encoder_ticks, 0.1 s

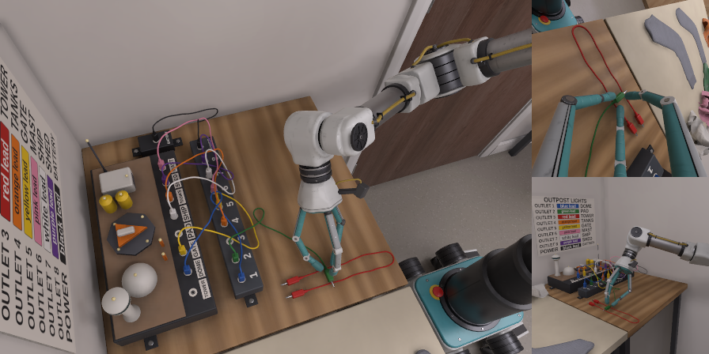R joints 21 35 -23 102 75 -86 0, 518 -139 28, -1 63 -78, 86 40 32, 20, tips 0 -17 199, 14 8 200, -15 8 199. Torso joints 422. Base. Camera 756 39 802, -20 -47 -86, -95 32 5
2288,2449,1783,3212,2906,1064,2048,20,0,-17,199,14,8,200,-15,8,199,422,0,0,2048

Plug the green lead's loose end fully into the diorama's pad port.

2286,2438,1772,3202,2892,1077,2045,20,0,-16,200,14,8,199,-14,8,199,422,0,0,2048
